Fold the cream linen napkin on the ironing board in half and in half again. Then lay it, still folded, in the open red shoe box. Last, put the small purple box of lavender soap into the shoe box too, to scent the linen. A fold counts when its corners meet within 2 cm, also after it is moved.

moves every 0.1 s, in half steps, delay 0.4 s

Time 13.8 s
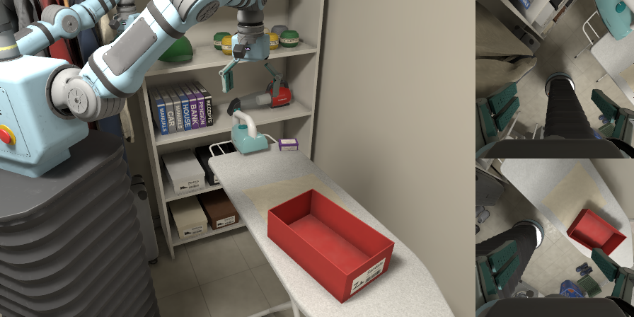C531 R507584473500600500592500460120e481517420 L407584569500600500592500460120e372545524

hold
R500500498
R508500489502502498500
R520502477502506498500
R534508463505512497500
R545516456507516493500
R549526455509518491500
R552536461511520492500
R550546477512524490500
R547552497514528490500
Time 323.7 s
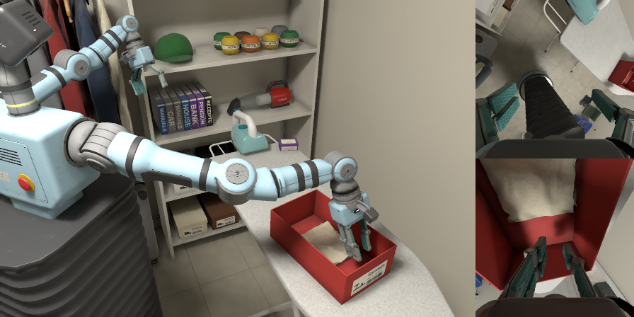C531 R572663414528594482588483544028e496611412 L421611558528594479580465452120e371577525

R481464507503522505500
R487476506504520503500
R493488503507544495500
R498498502510572485500
R498500502513586482500
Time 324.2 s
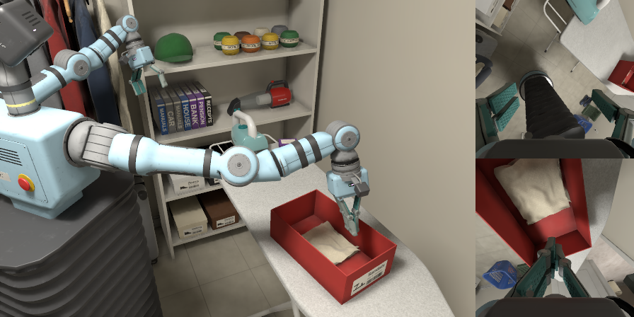C531 R566648417517596479598487518000e498606419 L421611558528594479580465452120e371577525

R498500500513590480500
R498500498513590480500
R498500500513588480500
R500498500513590480500
R500498500513588480500
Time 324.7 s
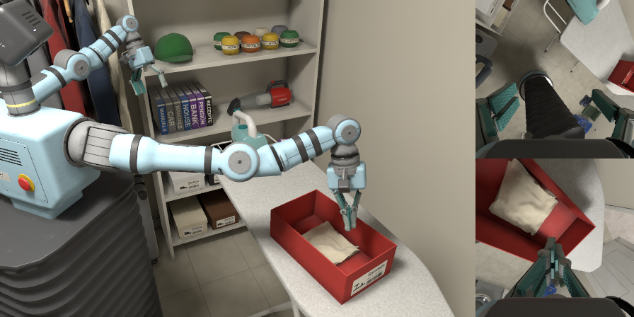C531 R565646418514597478590478462000e499604421 L421611558528594479580465452120e371577525

R500500502513586480500
R498500500513588480500
R498500500513588482500
R497498504515584482500
R494492523516556488500
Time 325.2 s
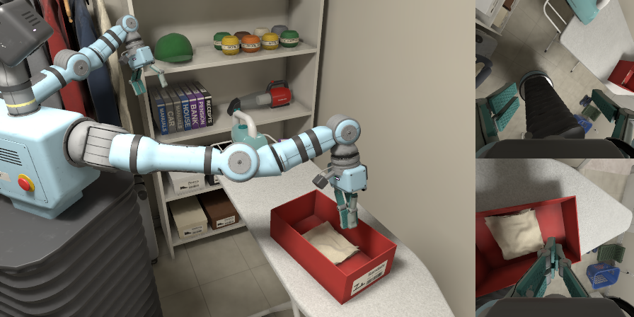C531 R565646418514597478535474410000e499604421 L421611558528594479580465452120e371577525

R490482543517530494500
R486476565520520499500
R484472579526520502500
R481470584530520500500
R482470582533520499500
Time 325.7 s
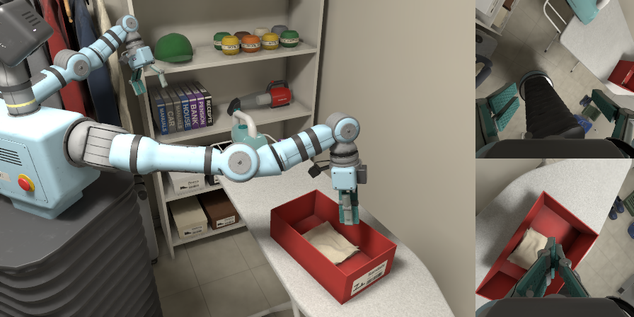C531 R564645421514597481460488409000e499604421 L421611558528594479580465452120e371577525

R483472576533518499500
R483474576535518499500
R482474578533520497500
R481470586533522497500
R478466596531522497500
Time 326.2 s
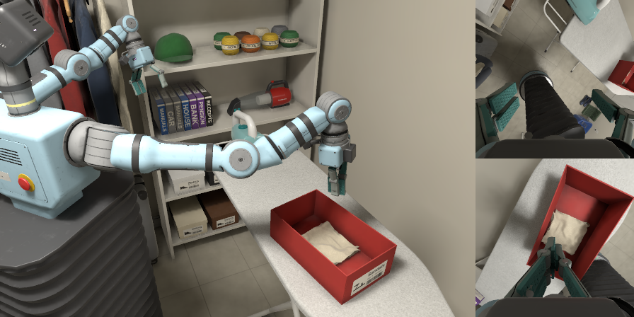C531 R560637442514599503443511418000e499604425 L421611558528594479580465452120e371577525

R477464602527524496500
R478464606527524498500
R478466604526524502500
R478464604521524505500
R481464602515524506500
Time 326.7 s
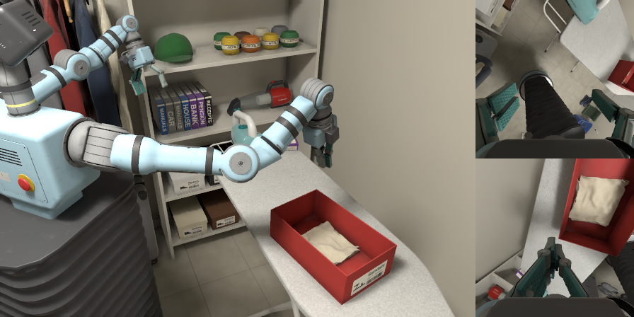C531 R555629465521594526429533438000e498607424 L421611558528594479580465452120e371577525

R481466602511524506500
R478464606509524505500
R478462604509524505500
R479464602512524504500
R479464602516526498500
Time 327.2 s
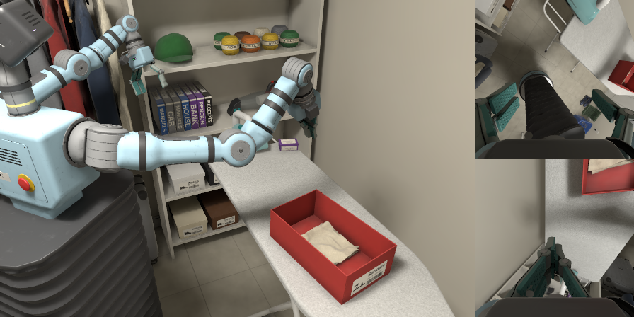C531 R549620492525590536416539462000e496607443 L421611558528594479580465452120e371577525

R479464602519526493500
R479464600522524491500
R479464602524524491500
R479468598529522494500
R481470588533518495500
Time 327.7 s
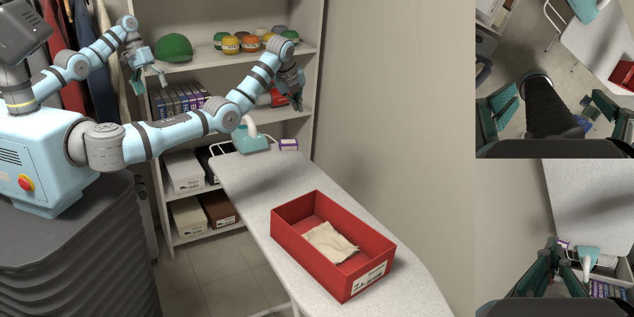C531 R544612517529588538408537484000e487595466 L421611558528594479580465452120e371577525

R484474579537514495500
R488478567539510496500
R489480563539508494500
R487482561539506494500
R487484557537506493500
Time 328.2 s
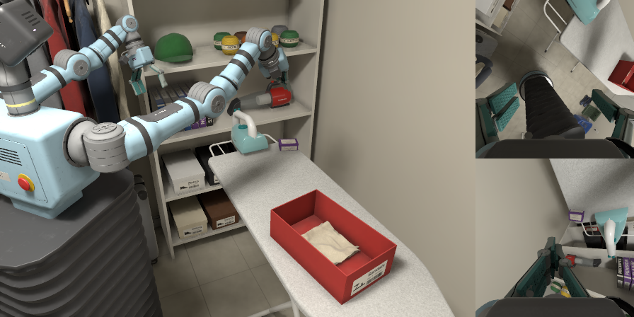C531 R538603543542576549410542513000e477590478 L421611558528594479580465452120e371577525

R489486549533504495500
R492490537525502496500
R497494522517502496500
R499498510
R500500502504500499500
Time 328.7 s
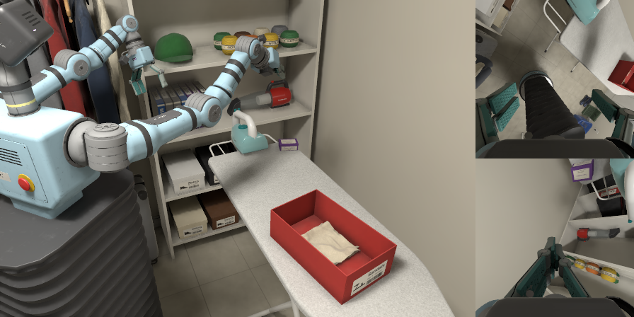C531 R535598560550554567414537534000e474598481 L421611558528594479580465452120e371577525

hold
R500500500
hold
R500504500 L498504500
R500514500e500514500 L500512500e500510500
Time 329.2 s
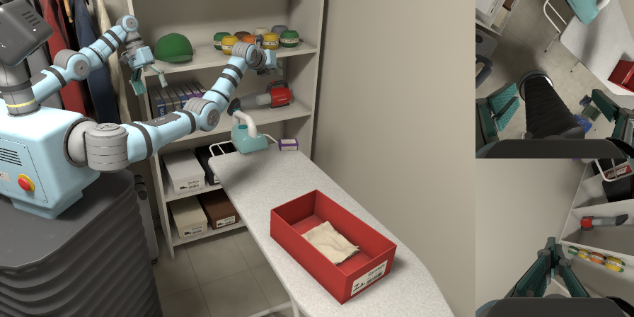C531 R534596565552544573415534540000e472602482 L421611558528594479580465452120e371577525

R500522500e500524500 L500524500e498514498
R500532500e500534500 L498532498e498528498
R500538500e500540500 L500538500e500538500
R498546500e500546498 L500546500e502556502
R498552500e500552498 L500552500e505576507
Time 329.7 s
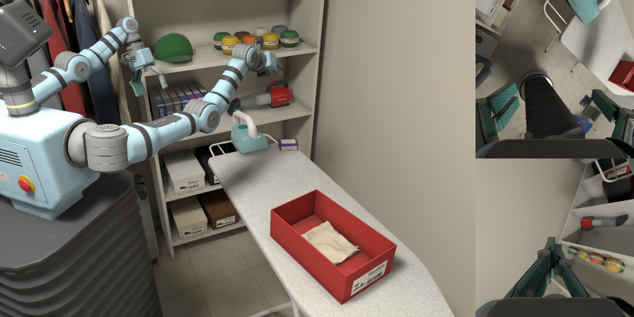C531 R534598565552544573415534540000e472603482 L421612558528593479580465452120e371578525

R500550500e500548498 L498550500e503570507
R500540500e500540500 L498542500e502550502
R500538498e500538500 L498538498e498534498
R498542498e500544500 L498542498e500544500
R498542500e500544500 L498544498e500546500
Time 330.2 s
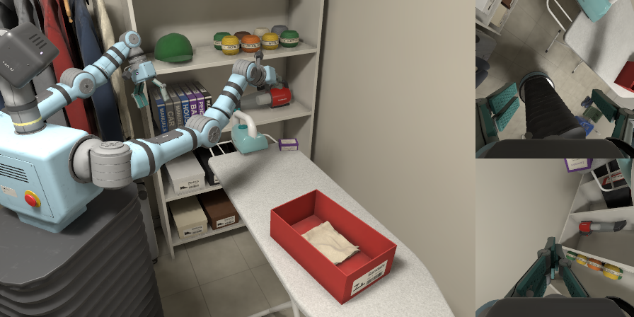C531 R533610565552544573415534540000e472615482 L421624558528594479580465452120e371592526

R500544500e500544500 L500546500e500546500
R500540500e500540500 L500540500e500536498
R500544500e500544500 L500542500e500548500
R498542500e500542500 L498542498e500542500
R498542500e500542500 L498542498e500538500
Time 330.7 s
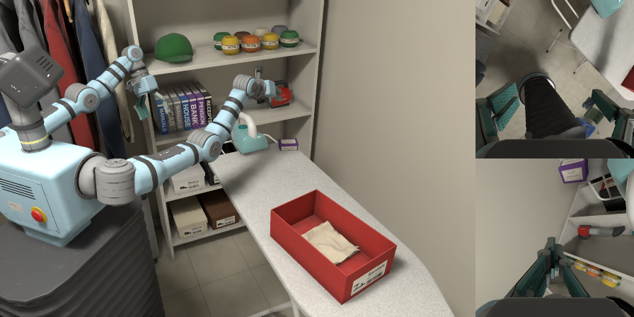C531 R533623565552544573415534540000e472627482 L421637558528594479580465452120e371604526

R500544500e500544500 L500544500e500548500
R500546500e500546498 L500546500e502554502
R500544500e500544500 L500544500e500546500
R500540500e500542500 L498542500e500542500
R498542498e500544500 L498544500e500542500
